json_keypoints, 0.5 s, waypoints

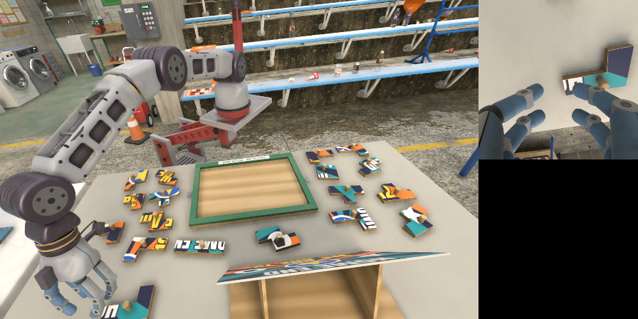R 482 -815 860, 13 -22 -97, 88 47 1, 34, tips 18 -25 147, 18 25 146, -18 25 146, -18 -25 146. Base. Camera 872 -768 1335, -48 63 -61, 83 55 -8
{"arm": {"points": [466.5, -788.4, 976.0, 458.1, -828.0, 859.8, 505.8, -802.4, 860.3], "thumb": [18.4, -25.0, 146.8], "index": [18.4, 25.2, 146.1], "middle": [-18.4, 25.2, 146.1], "ring": [-18.4, -25.2, 146.1]}, "base": [0.0, 0.0, 0.000]}

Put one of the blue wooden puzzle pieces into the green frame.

{"arm": {"points": [474.1, -785.3, 983.5, 465.8, -825.1, 867.4, 513.4, -799.5, 867.8], "thumb": [18.4, -25.4, 147.1], "index": [18.4, 25.4, 146.1], "middle": [-18.4, 25.4, 146.1], "ring": [-18.4, -25.4, 146.1]}, "base": [-0.1, -0.1, 0.000]}
